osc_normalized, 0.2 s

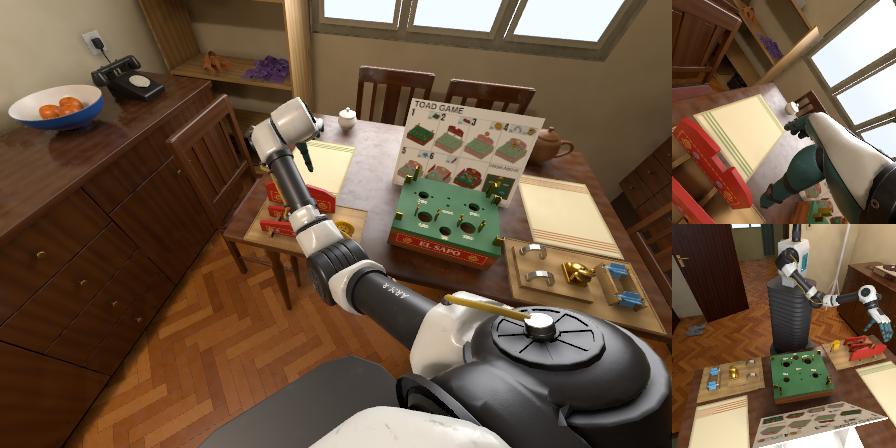R 666 -303 238, 10 -25 -96, 89 -41 20, 96, tips 15 -12 123, 21 106 124, 4 106 125, -13 107 122, -28 104 102. Base. Head -30 48. Camera 78 -42 684, 55 -33 -77, -50 -87 2

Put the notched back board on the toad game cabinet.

[-0.012, 0.102, -0.013, 0.171, 0.048, -0.062, -1.00, 0.000, 0.000, 0.000, 0.000, 0.000, 0.000, 0.000, 0.000, 0.000, 0.000, 0.000, 0.000, 0.000, 0.000, 0.000, 0.000, 0.000, 0.000, 0.000, 0.000]
